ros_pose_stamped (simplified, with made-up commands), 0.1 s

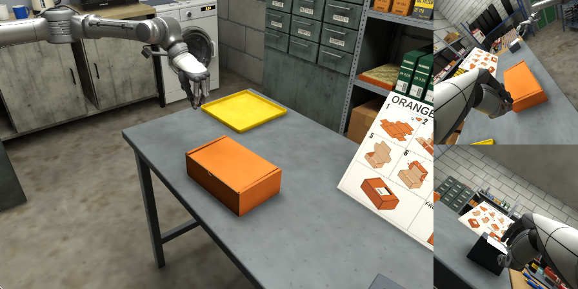R 676 -671 92, 71 24 -66, 62 21 75, 30, tips 15 28 134, 25 74 136, 7 74 135, -11 43 71. L 726 78 194, 3 -9 -100, -36 93 -9, 0, tips 18 -45 134, 26 -55 136, 7 -53 134, -11 -45 65. Base. Camera 352 -799 667, 38 75 -55, 89 -46 -3
right_pose: {position: {x: 0.6757, y: -0.6707, z: 0.0922}, orientation: {x: 0.530, y: 0.740, z: 0.336, w: 0.242}}
right_gripper: {position: 0.0297}
right_thumb: {thumb_x: 0.0148, thumb_y: 0.0278, thumb_z: 0.1340}
right_index: {index_x: 0.0254, index_y: 0.0736, index_z: 0.1356}
right_middle: {middle_x: 0.0069, middle_y: 0.0739, middle_z: 0.1351}
right_ring: {ring_x: -0.0109, ring_y: 0.0431, ring_z: 0.0713}
left_pose: {position: {x: 0.7256, y: 0.0775, z: 0.1940}, orientation: {x: -0.184, y: 0.982, z: -0.045, w: 0.008}}
left_gripper: {position: 0.0000}
left_thumb: {thumb_x: 0.0176, thumb_y: -0.0448, thumb_z: 0.1336}
left_index: {index_x: 0.0256, index_y: -0.0554, index_z: 0.1355}
left_middle: {middle_x: 0.0066, middle_y: -0.0531, middle_z: 0.1343}
left_ring: {ring_x: -0.0108, ring_y: -0.0446, ring_z: 0.0647}
base: {forward: 0.0000, left: 0.0000, turn_left: 0.000}

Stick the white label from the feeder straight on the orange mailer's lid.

right_pose: {position: {x: 0.6931, y: -0.6650, z: 0.0838}, orientation: {x: 0.528, y: 0.738, z: 0.340, w: 0.245}}
right_gripper: {position: 0.0298}
right_thumb: {thumb_x: 0.0146, thumb_y: 0.0277, thumb_z: 0.1340}
right_index: {index_x: 0.0256, index_y: 0.0733, index_z: 0.1354}
right_ring: {ring_x: -0.0109, ring_y: 0.0433, ring_z: 0.0709}
left_thumb: {thumb_x: 0.0174, thumb_y: -0.0473, thumb_z: 0.1329}
left_index: {index_x: 0.0250, index_y: -0.0524, index_z: 0.1343}
left_middle: {middle_x: 0.0062, middle_y: -0.0528, middle_z: 0.1346}
left_ring: {ring_x: -0.0108, ring_y: -0.0444, ring_z: 0.0644}
